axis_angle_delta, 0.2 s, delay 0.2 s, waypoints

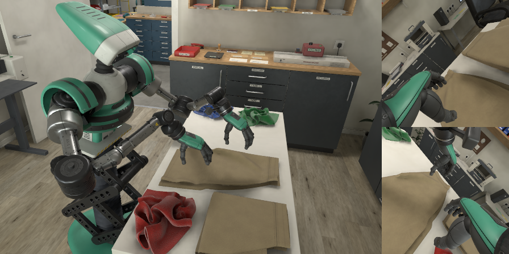R 474 -50 914, 7 1 -100, 87 49 7, 69, tips 15 5 125, 21 89 126, 4 89 125, -12 90 122, -27 90 109. L 592 129 916, 7 0 -100, -99 12 -7, 70, tips 15 -4 125, 21 -90 126, 4 -90 125, -13 -90 122, -28 -91 109. Base. Camera 775 -870 1520, -32 82 -47, 93 38 2

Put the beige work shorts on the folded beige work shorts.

right position: 2.3 0.9 1.0; rotation: -0.18 -0.72 -0.67 0.6; gripper: 7.0; thumb: 0.0 0.0 0.0; index: 0.0 0.0 0.0; middle: 0.0 0.0 0.0; ring: 0.0 0.0 0.0; little: 0.0 0.2 0.0
left position: -4.9 6.7 1.0; rotation: 0.26 -0.04 -0.96 2.0; gripper: 7.0; thumb: 0.0 0.0 0.0; index: 0.0 0.1 0.0; middle: 0.0 0.0 0.0; ring: 0.0 0.0 0.0; little: 0.0 0.0 0.0
base: 0.0 0.0 0.0
